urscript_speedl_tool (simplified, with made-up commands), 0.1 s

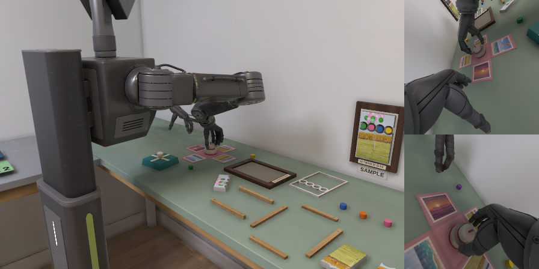R 30 438 1324, 0 100 0, 48 0 88, 50, tips 13 8 105, 18 70 106, 4 70 106, -11 68 103, -23 72 92. L -112 409 1462, -10 99 4, -95 -11 30, 81, tips 13 10 103, 18 -89 104, 3 -90 105, -11 -90 102, -24 -88 86. Base. Camera 480, -1 28 96, 100 2 0

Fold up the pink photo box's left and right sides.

right: speedl(in_tool([0.000, 0.000, 0.000, 0.00, 0.00, 0.00]), a=5)
right: rq_move(96)
right: set_thumb([0.000, 0.000, 0.000])
right: set_index([0.000, 0.000, 0.000])
right: set_middle([0.000, 0.000, 0.000])
right: set_ring([0.000, 0.000, 0.000])
right: set_little([0.000, 0.000, 0.000])
left: speedl(in_tool([0.000, 0.000, 0.000, 0.00, 0.00, 0.00]), a=5)
left: rq_move(0)
left: set_thumb([0.000, 0.000, 0.000])
left: set_index([0.000, 0.000, 0.000])
left: set_middle([0.000, 0.000, 0.000])
left: set_ring([0.000, 0.000, 0.000])
left: set_little([0.000, 0.000, 0.000])
set_base([0.000, 0.000, 0.00])
